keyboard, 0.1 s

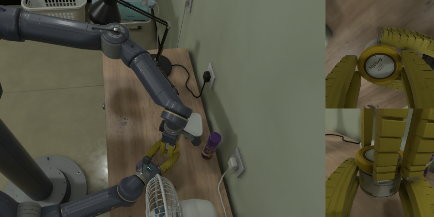R 98 1029 482, 65 3 76, 76 0 -65, 60. L 96 994 479, 0 100 0, -40 0 -91, 63. Camera 1093, 6 84 55, 100 -7 0

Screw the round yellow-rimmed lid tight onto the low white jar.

R> x9 L> s1 e2 x10
